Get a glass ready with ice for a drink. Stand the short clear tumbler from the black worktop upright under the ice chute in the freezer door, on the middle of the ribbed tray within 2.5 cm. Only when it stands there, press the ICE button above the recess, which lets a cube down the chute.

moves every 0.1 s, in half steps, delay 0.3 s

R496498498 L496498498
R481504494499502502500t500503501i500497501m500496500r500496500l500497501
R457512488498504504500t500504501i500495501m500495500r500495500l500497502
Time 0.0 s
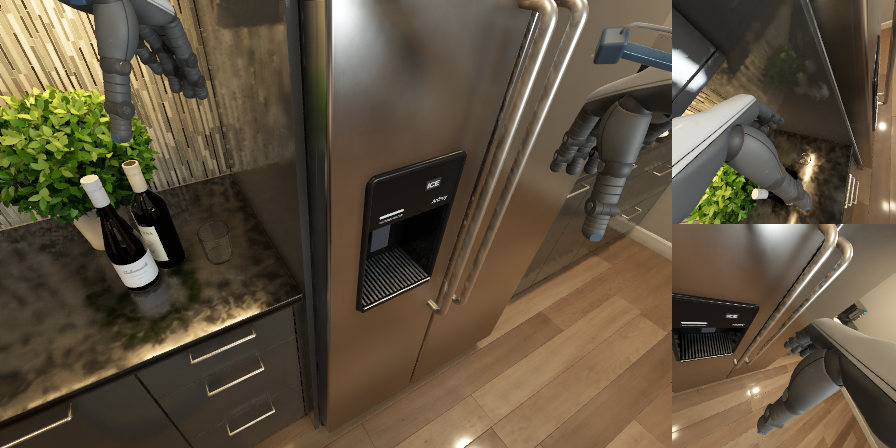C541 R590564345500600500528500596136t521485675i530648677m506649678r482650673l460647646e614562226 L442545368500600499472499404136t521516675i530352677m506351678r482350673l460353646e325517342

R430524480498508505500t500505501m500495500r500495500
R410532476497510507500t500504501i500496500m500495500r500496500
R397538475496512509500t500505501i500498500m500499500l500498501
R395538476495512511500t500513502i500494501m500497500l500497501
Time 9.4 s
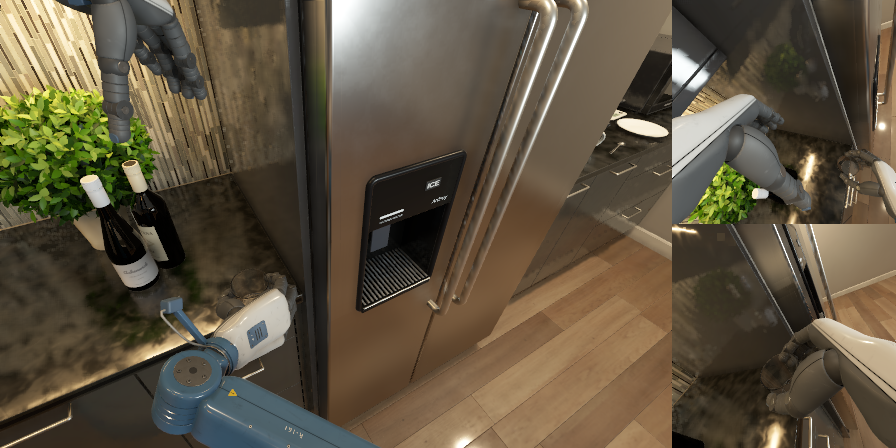C541 R462641362466546582593500538068t521520677i530608678m506610678r482608672l461606655e551640257 L442545368500600499472499404136t521516675i530352677m506351678r482350673l460353646e325517342

R608508447e597452418
R614508463e601436420
R617510477501498498500e596426424
R619510493e591418433
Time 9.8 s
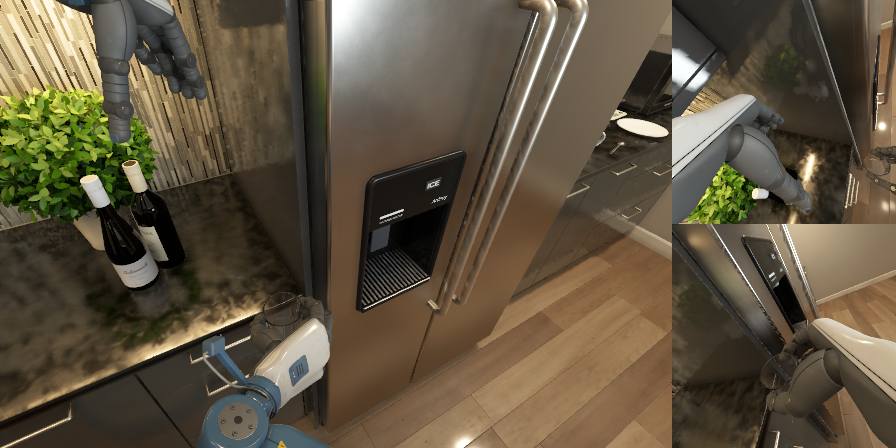C541 R485643347467546583593500537068t521520677i530608678m506610678r482608672l461606655e575633235 L442545368500600499472499404136t521516675i530352677m506351678r482350673l460353646e325517342

R621512507500496500500e578414440
R618512521500496500500e568416449
R614512528498496499500e551434448
R614510534498496499500e533454449
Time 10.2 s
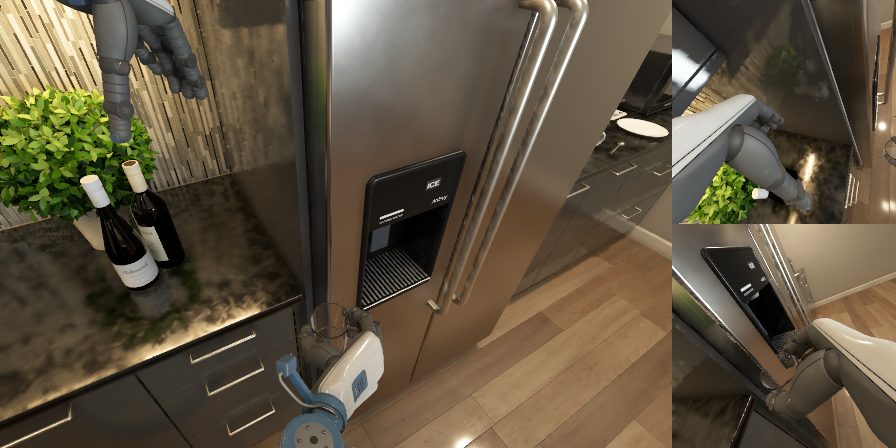C541 R506645345466545582592500538068t521520677i530608678m506610678r482608672l461606655e589621224 L442545368500600499472499404136t521516675i530352677m506351678r482350673l460353646e325517342

R611512540499496497500e521470452
R608512547501496498500e512484464
R603512554501496498500e503496477
R597512558500496500500e496508489
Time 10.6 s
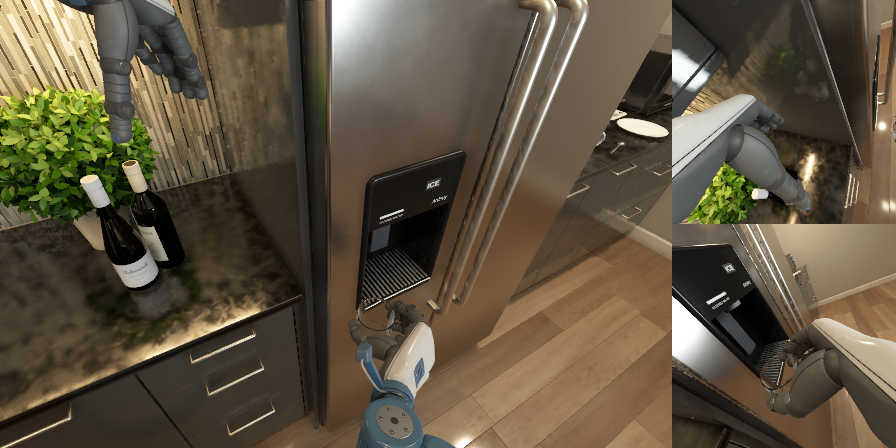C541 R529648352462546581591501542068t521520677i530608678m506610678r482608672l461606655e600607212 L442545368500600499472499404136t521516675i530352677m506351678r482350673l460353646e325517342

R585510561499496497500e493512506
R558508556e492512523
R530504546501500498500e492512534
R510498526e493512525
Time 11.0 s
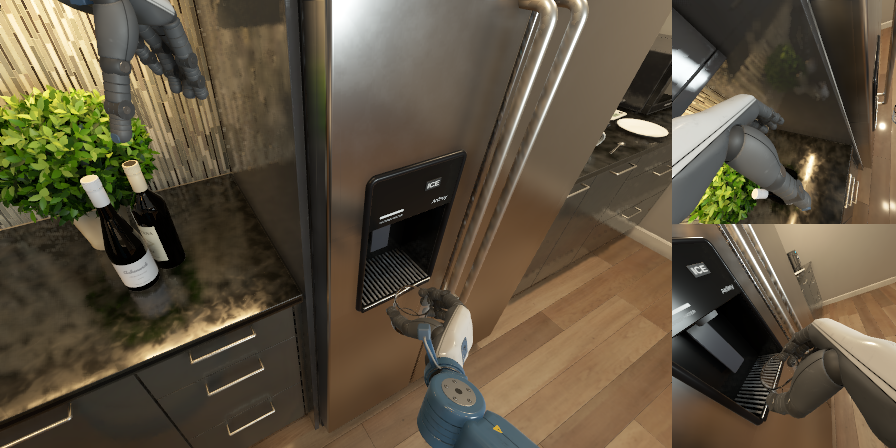C541 R552652365458546578588500547068t521520677i530608678m506610678r482608672l461606655e602604206 L442545368499600499472499404136t521516675i530352677m506351678r482350673l460353646e325517342

hold
R496496500
hold
R494498504
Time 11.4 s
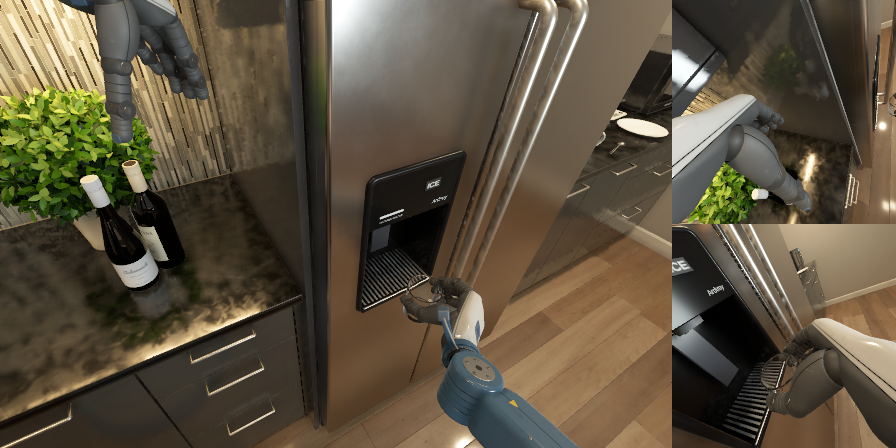C541 R557653371458546578588500548068t521520677i530608678m506610678r482608672l461606655e602605209 L442545368499600499472499404136t521516675i530352677m506351678r482350673l460353646e325517342

R486498522
R476498546
R462498573
R455502587e463538591
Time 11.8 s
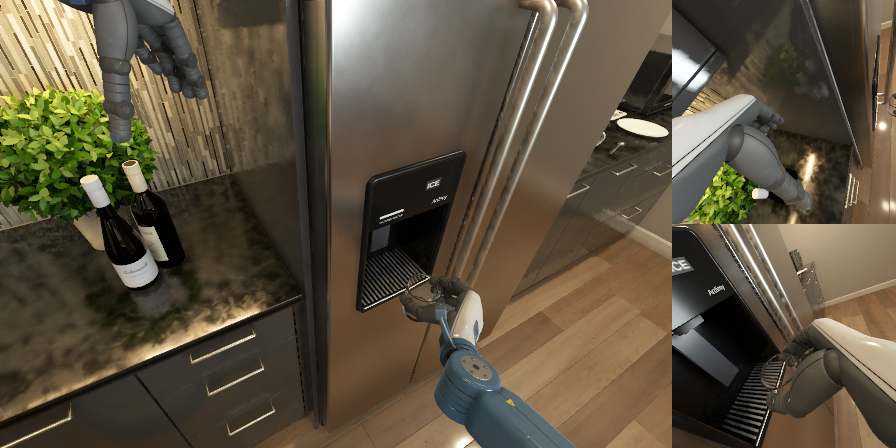C541 R556653372458546579588500547068t521520677i530608678m506610678r482608672l461606655e601606210 L442545368499600499472499404136t521516675i530352677m506351678r482350673l460353646e325517342

R453502588
R457504577
R463508560
R474510545
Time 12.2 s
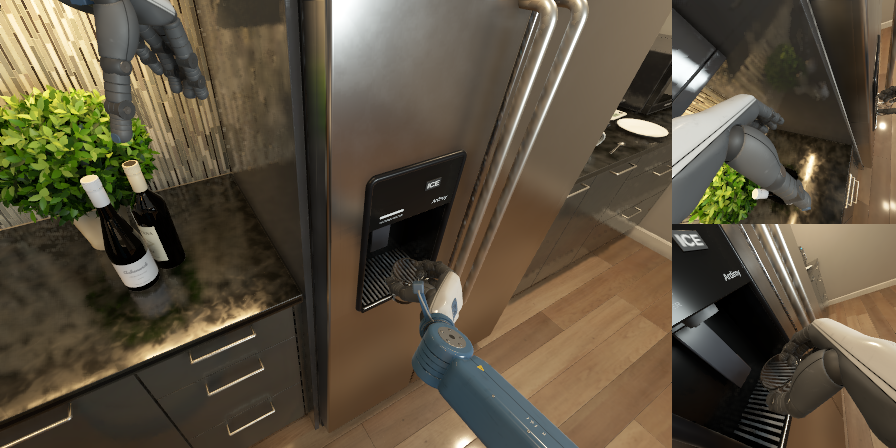C541 R549654388458546578588500548068t521520677i530608678m506610678r482608672l461606655e596613222 L442545368499600499472499404136t521516675i530352677m506351678r482350673l460353646e325517342

R484514528
R489514515e484508526
Re493500516
hold
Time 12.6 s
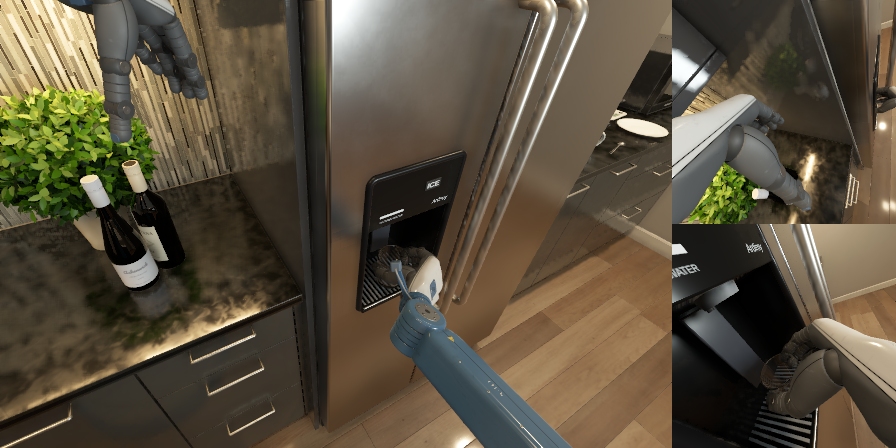C541 R542656400458546578588500548068t521520677i530608678m506610678r482608672l461606655e588618235 L442545368499600499472499404136t521516675i530352677m506351678r482350673l460353646e325516342

hold
R499502497
Rt501520498i499490499m500493499r501498500
Rt500507500i500497500m500498500r500499500
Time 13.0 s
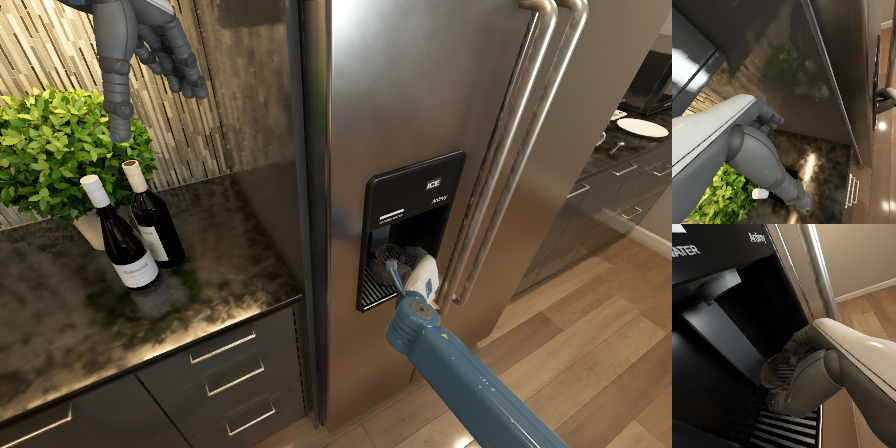C541 R541657401458546578588500547068t522520677i530608678m506610678r482608672l461606655e587619238 L442545368499600499472499404136t521516675i530352677m506351678r482350673l460353646e325516342

Rt499500500i500501500m500501500r500501500
Rt499500500l500501500
Rt499500500i500501500m500501500r500502500l500502500
Ri500501500m500501500
Rt500498500i500503500m500503500r500503500l500504500
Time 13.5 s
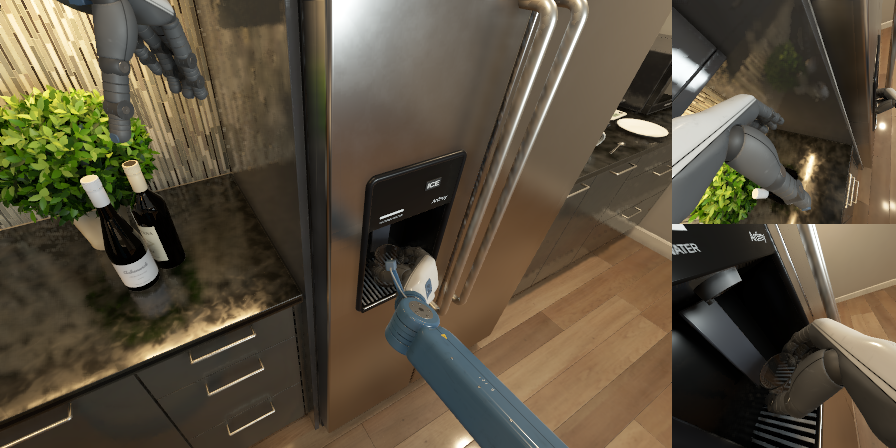C541 R541657401458546579588499547071t523518677i531610678m506611678r482608672l461606655e586619238 L442545368499600499472499404136t521516675i530352677m506351678r482350673l460353646e325516342

Rt500495500i500508500m500507500r500509500l500509500
Rt499492499i499510500m500509500r500512500l500513500
Rt499491500i499511500m500511500r500513500l501513500
Rt499491500i499510500m500510500r500511500l501511499
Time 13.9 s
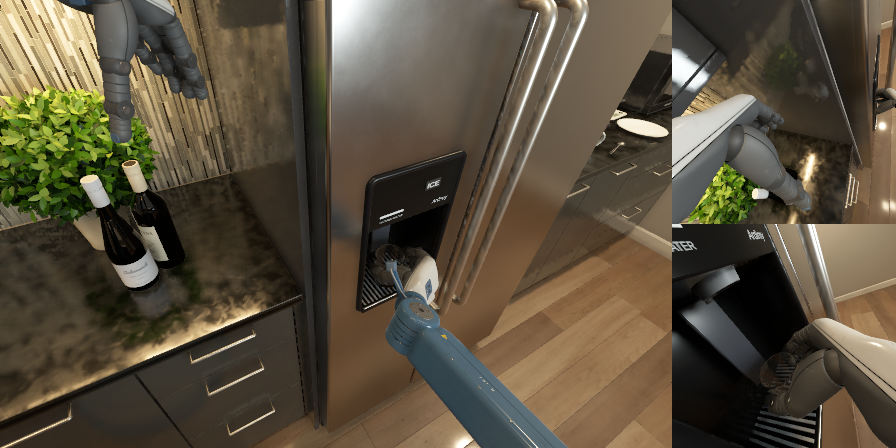C541 R542658401458546578588500547077t522516677i531614678m506615678r482613672l461612655e586619238 L442545368499600499472499404136t521516675i530352677m506351678r482350673l460353646e325516342

Rt500495500i500507500
Rl500504499
Rl499504499
R500496496
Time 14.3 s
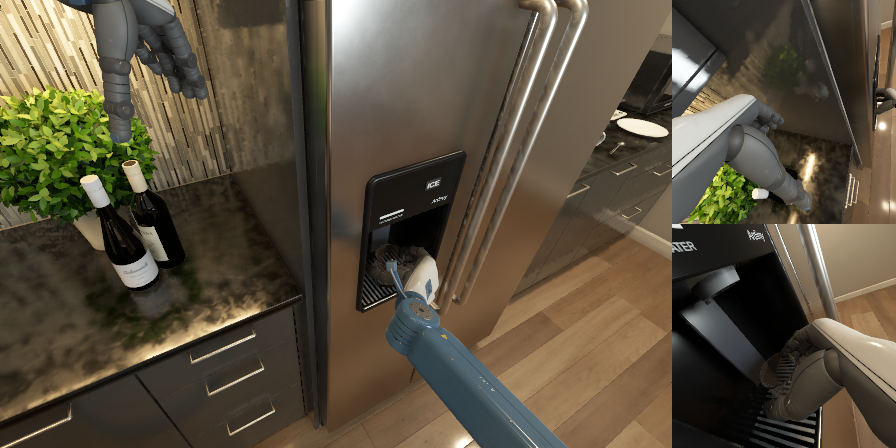C541 R542658401458546578588500547100t521505677i530627678m506627678r482627672l462627655e586619238 L442545368499600499472499404136t521516675i530352677m506351678r482350673l460353646e325516342

R509494480
R519490460
R529478438
R531460424503498503500
R528440421505496504500e549454434
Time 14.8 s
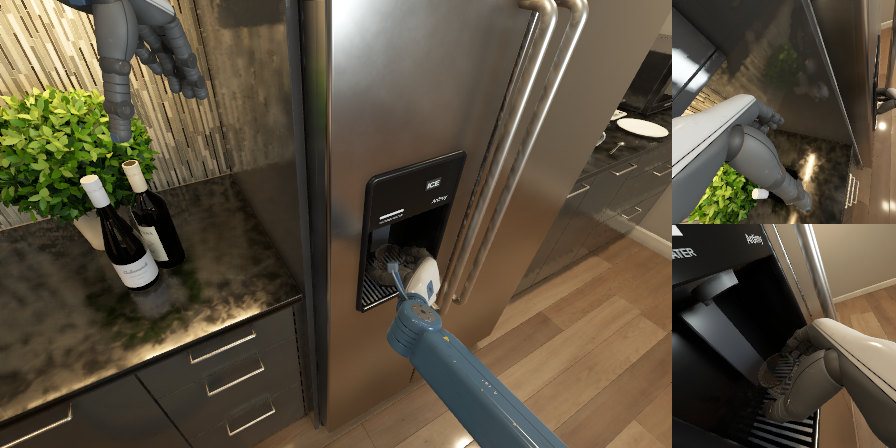C541 R543658399459546578588500547101t521505677i530628678m506628678r482628672l461631654e587619236 L442545368500600499472499404136t521516675i530352677m506351678r482350673l460353646e325516342

R521424426507496505500e548446440
R510408441509496504500e541446450
R501402452509496504500e535450461
R493396462508496506500e528454471
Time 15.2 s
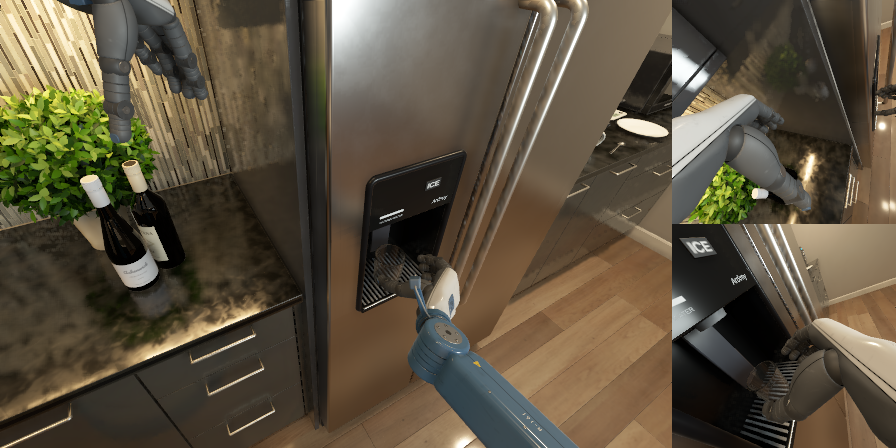C541 R549646383457543579588500547101t521505677i530628678m506628678r482628672l461631654e598610220 L442545368500600499472499404136t521516675i530352677m506351678r482350673l460353646e325517342

R489392469508494506500e525456478
R484390476511494505500e522458485
R483390479511494505500e518462493
R480394485510496507500e515466500
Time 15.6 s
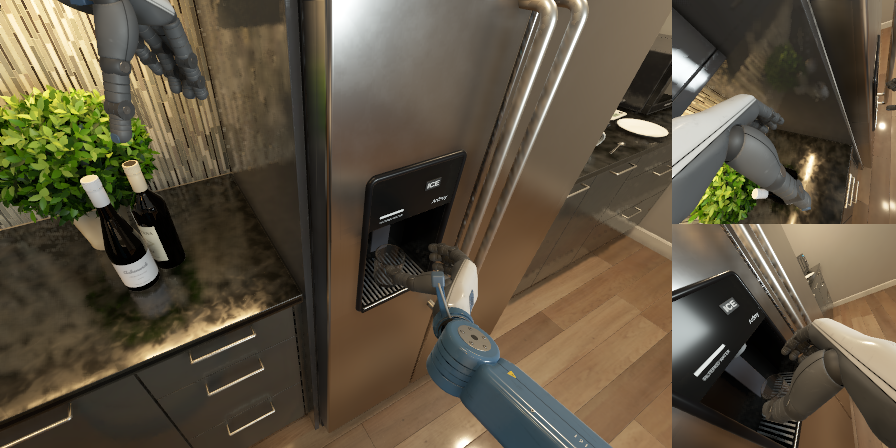C541 R549629375455538581587501549101t521505677i530628678m506628678r482628672l461631654e603602214 L442545368499600499472499404136t521516675i530352677m506351678r482350673l460353646e325517342

R481404488508496506500e512472503
R482422492507496503500e508480506
R485444494505496502500e504490506
R491470496504498502500e501496507
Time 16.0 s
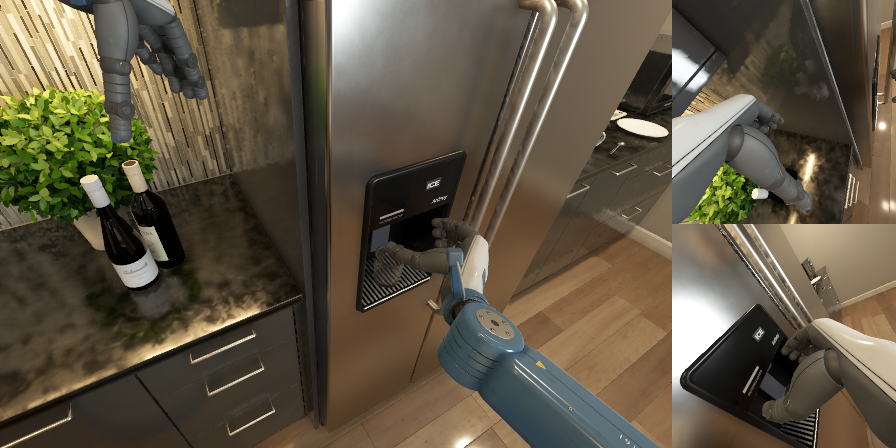C541 R546607371451531582586501551101t521505677i530628678m506628678r482628672l461631654e607594211 L442545368499600499472499404136t521516675i530352677m506351678r482350673l460353646e325517342

hold
hold
R499498497
hold
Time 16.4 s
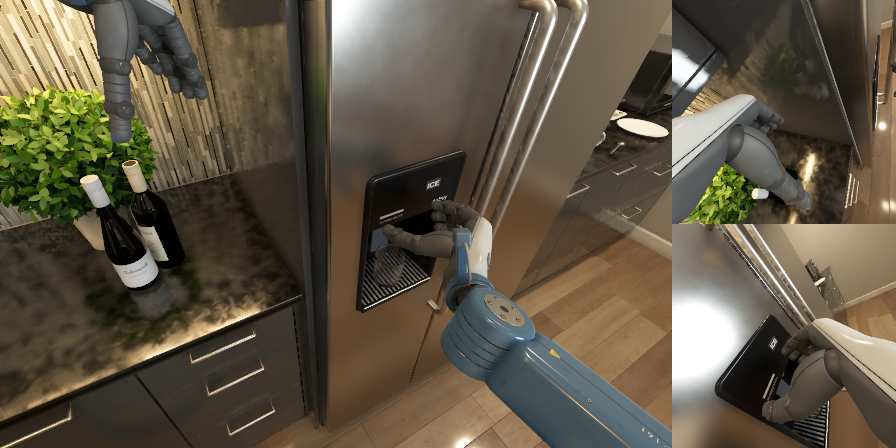C541 R543598370450528582585500552101t521505677i530628678m506628678r482628672l461631654e609590211 L442545368499600499472499404136t521516675i530352677m506351678r482350673l460353646e325517342

hold
R496496498
R494496499
hold
hold
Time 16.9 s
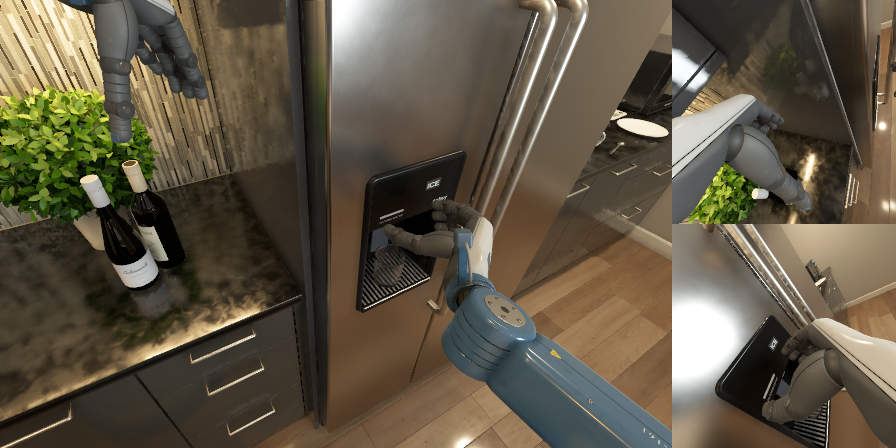C541 R544598370450528582585500553101t521505677i530628678m506628678r482628672l461631654e609590211 L442545368499600499472499404136t521516675i530352677m506351678r482350673l460353646e325517342

hold
Rt505502501i500504500m500501500
Rt538521501i501517497m500513501r500505500l500501500
Rt571559485i504545484m500538499r498521498l497508497
Rt574592459i507560470m500570481r496545491l491523488
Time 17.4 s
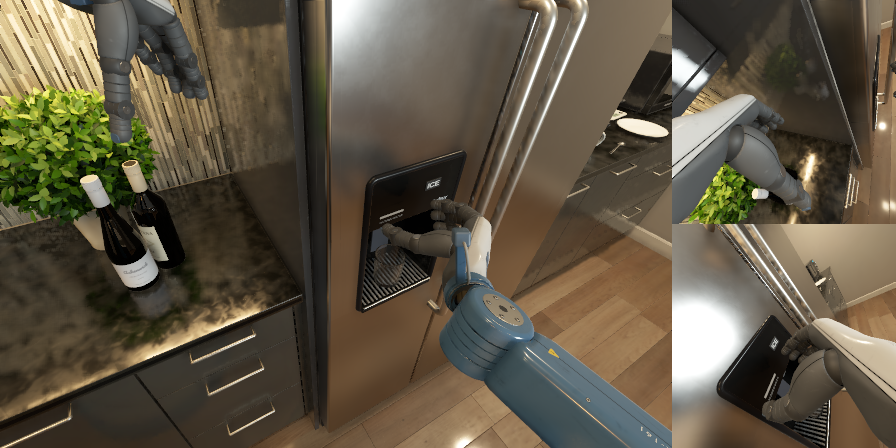C541 R543598370449528582585500553102t522505677i530629678m506628678r482628672l461631654e609590211 L442545368499600499472499404136t521516675i530352677m506351678r482350673l460353646e325517342

Rt533607437i506551468m500571468r494565471l485539473
Rt486589441i504530476m500540477r495552470l486534472
Rt475549466i502513488m500515487l492519482
Rt487516490i501504496m500505495r499501499l496509489
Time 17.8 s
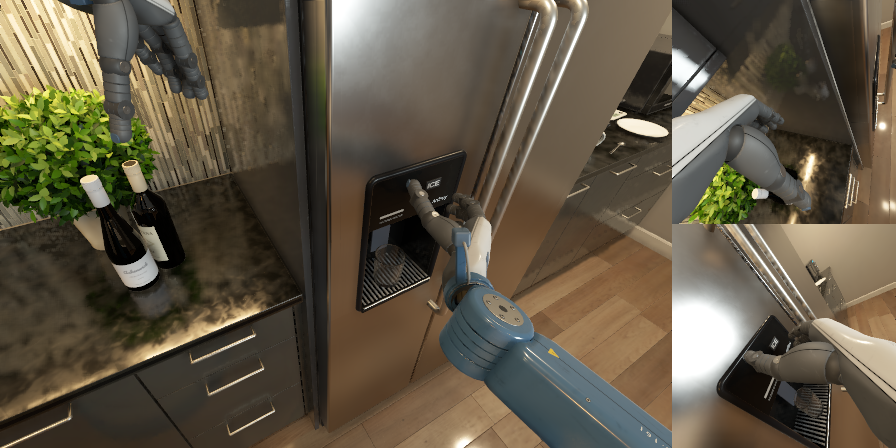C541 R543598370450528582585500552076t608596639i536690651m506698662r478676662l452653642e609590211 L442545368499600499472499404136t521516675i530352677m506351678r482350673l460353646e325517342

Rt493498507i502491509m500478516r500488511l498505494
Rt491486518i502474523m501395526r504429530l501479514
Rt479477523i503468525m502349476r509369497l513416519
Rt467474519i502466522m502381423r509372439l524384477
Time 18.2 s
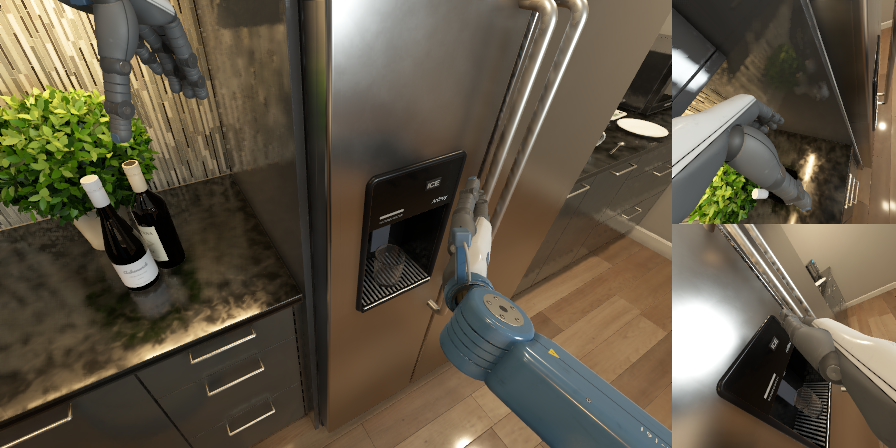C541 R543598370450528582585500552042t585644607i538702640m506713649r476700644l444670626e609590211 L442545368499600499472499404136t521516675i530352677m506351678r482350673l460353646e325517342

Rm501450424r505428418l519413436
Rt484490504i500487506r502483446l514469436
Rt496496502m500500490r501500483l504499470
Rt499497501m500501493r500501491l501502492
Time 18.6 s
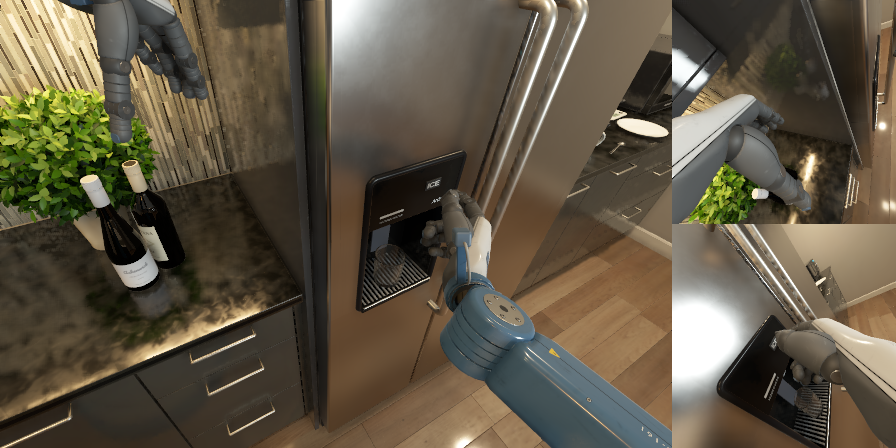C541 R543598370449528582585500553000t555619633i541664669m508557614r484556621l460563626e609590211 L442545368499600499472499404136t521516675i530352677m506351678r482350673l460353646e325517342

R495498507l500500497
R489496519t500498499r500500497
R485496530r500501499
R483496534
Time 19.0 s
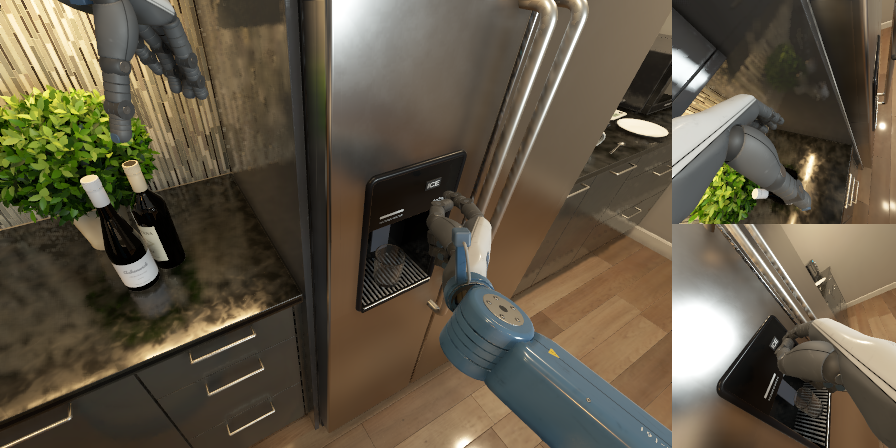C541 R543598371450528582585500553000t547612635i541656672m508557592r486553585l469553578e608591212 L442545368499600499472499404136t521516675i530352677m506351678r482350673l460353646e325517342

R485496530
R485496524
R486496518
R490496513
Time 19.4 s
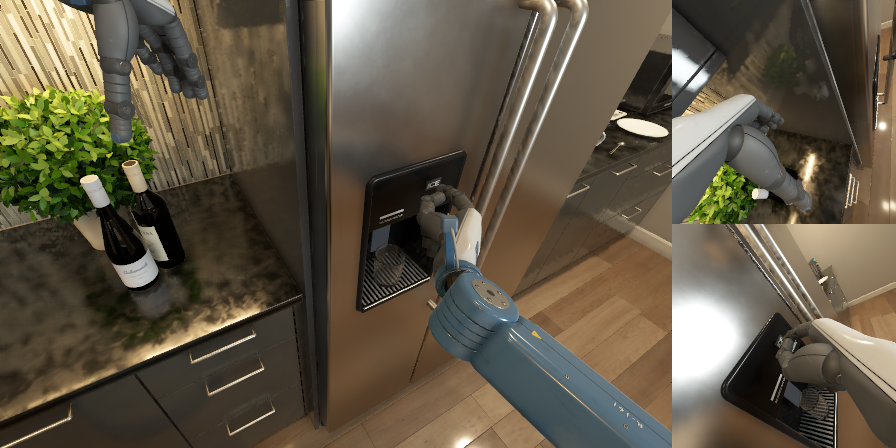C541 R541597377449528582585500553000t547611634i541656672m508557591r486554584l469553577e607594217 L442545368499600499472499404136t521516675i530352677m506351678r482350673l460353646e325517342

R490498513
L497500501
hold
Ri502500500 L495500502
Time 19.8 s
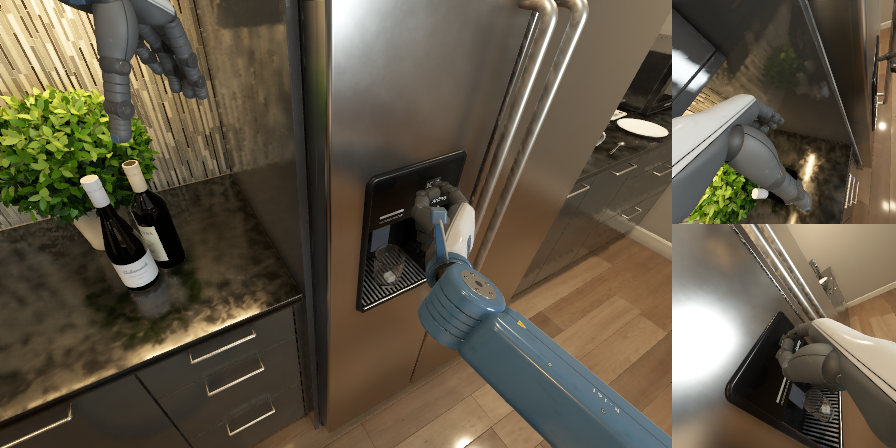C541 R539597379451527583586500551000t547611634i540656672m508557591r486554584l469553577e604597222 L442545367499600499472499404136t521516675i530352677m506351678r482350673l460353646e325517342

Ri503500500
R496498498 L496498498
R505498483i503499500e516472479
R518498460e524458456
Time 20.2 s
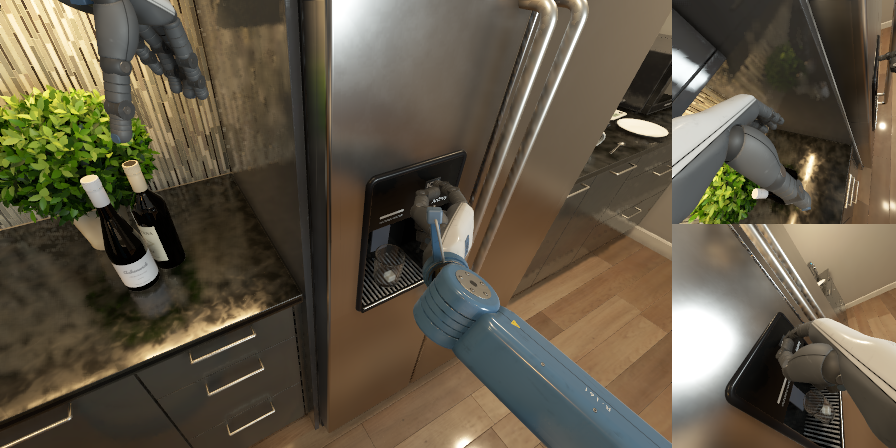C541 R539597380452527584587500549000t547611634i539657672m508557591r486554584l469553577e603599223 L442545368499600499472499404136t521516675i530352677m506351678r482350673l460353646e325517342

R530496437i502498501e530448430 L497498497
R536496422i499500500e528444421
R537496425e525444423
R532498437e519448436
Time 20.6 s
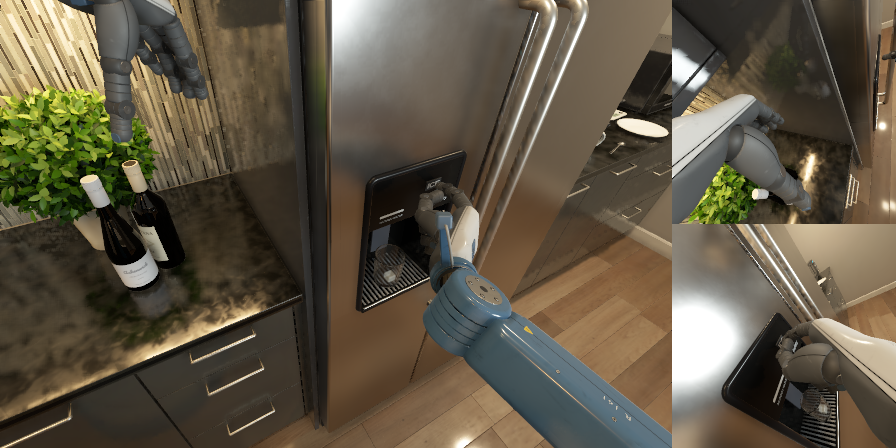C541 R541597376450528582586500551000t547611634i542656672m508557591r486554584l469553577e606595219 L442545368499600499472499404136t521516675i530352677m506351678r482350673l460353646e325516342

R522500455
R512498473
R504498486
hold
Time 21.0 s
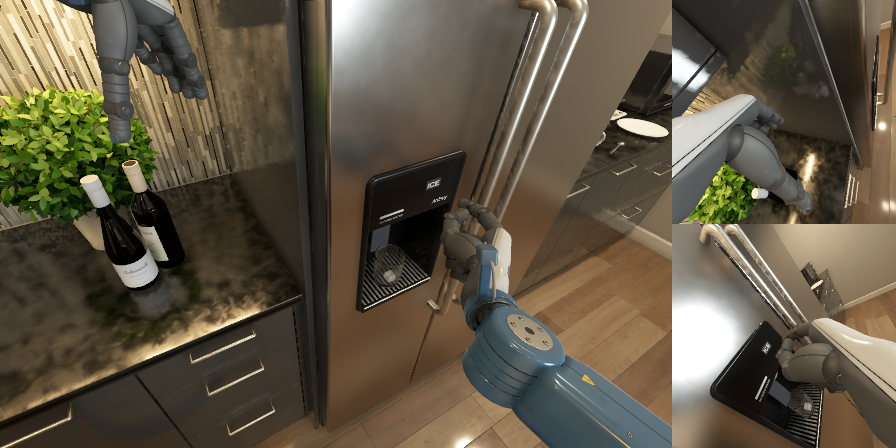C541 R549597361450528582585500552000t547611634i541656672m508557591r486554584l469553577e612581200 L442545367499600499472499404136t521516675i530352677m506351678r482350673l460353646e325517342

hold
hold
Rt500498502i499500500
Rt498481521i497499502m500498514r500498505l501500501
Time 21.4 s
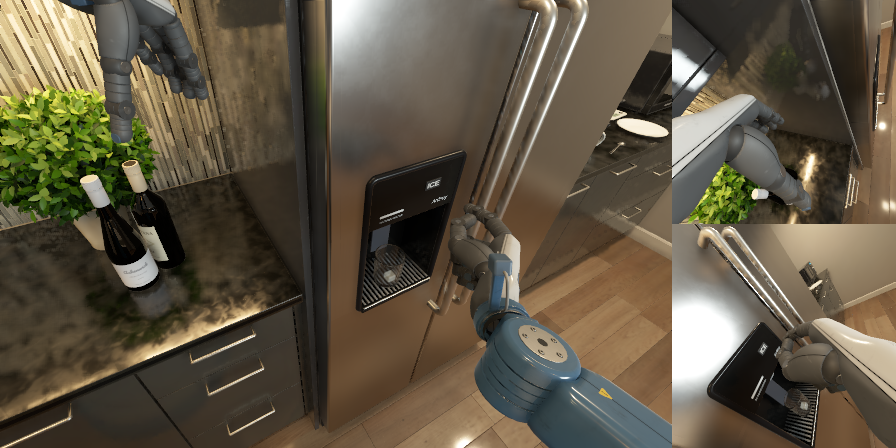C541 R550597359450528582585500552000t547611634i541656672m508557591r486554584l469553577e612579198 L442545368499600499472499404136t521516675i530352677m506351678r482350673l460353646e325517342

Rt492446541i493495504m500511553r500495530l502494517
Rt485409542i491493505m499552579r497530577l500505554
Rt481399521i492494503m496581567r495582582l494550574
Rt483433503m498578532r496599552l483592550
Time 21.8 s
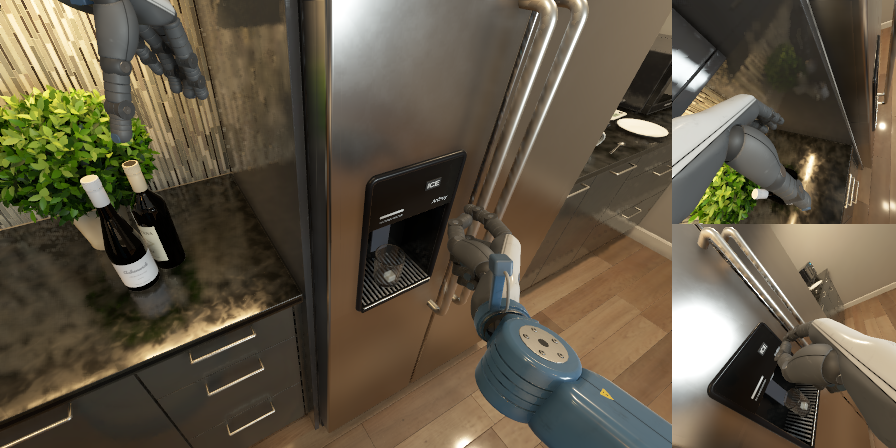C541 R550597359450528582585500552000t546600647i539656673m508555600r486552587l469553578e612579198 L442545368499600499472499404136t521516675i530352677m506351678r482350673l460353646e325517342

Rt489461494m502537506l492586514 L497498497
Rm500519499l503548491
Rr501506498l502515493
Rt499497499
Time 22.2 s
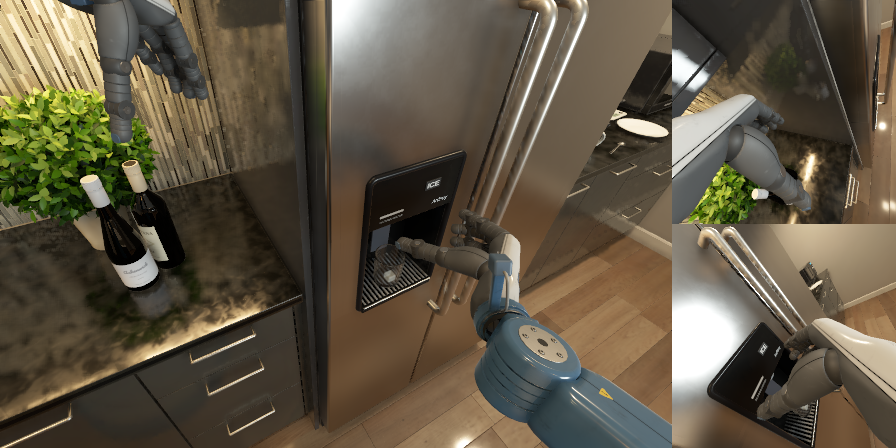C541 R550597359450528582585500552126t525496678i530649677m505637679r482636675l457619657e612579198 L442545368499600499472499404136t521516675i530352677m506351678r482350673l460353646e325517342

hold
Rr500501500
hold
hold
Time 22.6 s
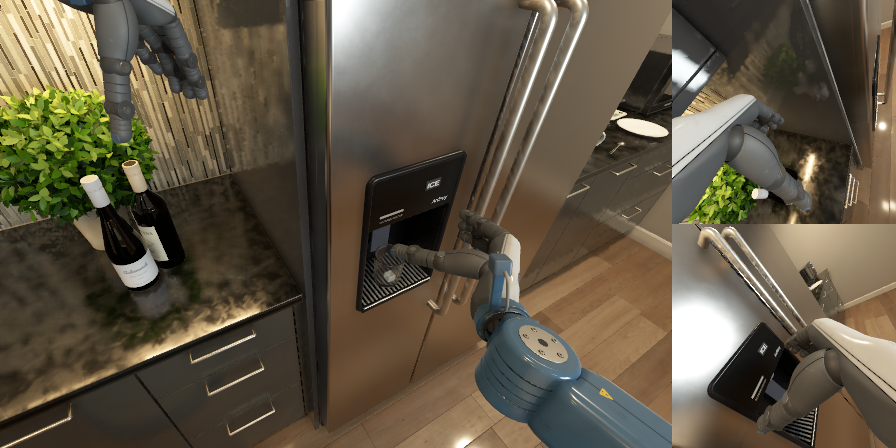C541 R550597359450528582585500552136t522484675i530649677m505648678r483649672l460647646e612579198 L442545368499600499472499404136t521516675i530352677m506351678r482350673l460353646e325517342

hold
hold
hold
hold
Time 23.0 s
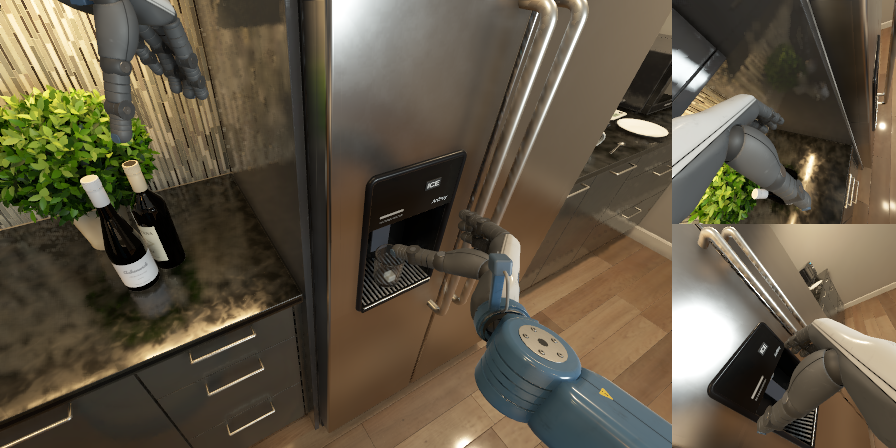C541 R550597359450528582585500552136t521484675i530649677m505649678r483650673l460647646e612579198 L442545368499600499472499404136t521516675i530352677m506351678r482350673l460353646e325517342

hold
hold
